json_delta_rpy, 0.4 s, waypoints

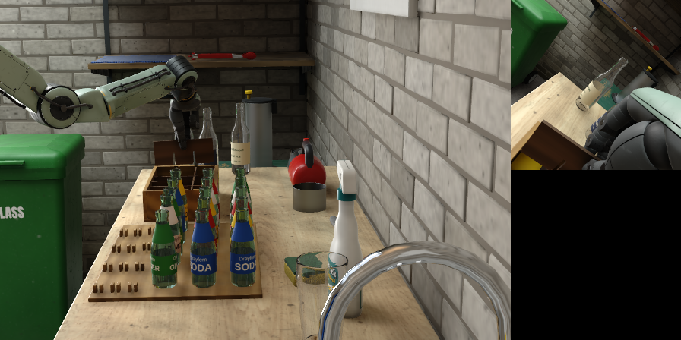R 732 -344 1062, 16 0 -99, 94 32 15, 0, tips 20 47 149, 31 64 150, 9 65 149, -13 52 68. Base. Camera -1303 -1178 1466, 93 29 -22, 29 -96 -1

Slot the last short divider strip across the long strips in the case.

{"arm": {"position": {"x": 0.9, "y": 0.2, "z": -4.8}, "rotation": {"roll": -1.9, "pitch": -0.4, "yaw": -1.4}, "thumb": {"thumb_x": 3.7, "thumb_y": 23.7, "thumb_z": -9.8}, "index": {"index_x": -2.2, "index_y": -11.8, "index_z": -4.6}, "middle": {"middle_x": -1.8, "middle_y": -10.1, "middle_z": -4.8}, "ring": {"ring_x": 0.0, "ring_y": -0.9, "ring_z": 0.0}}, "base": {"forward": 0.2, "left": 0.0, "turn_left": 0.0}}
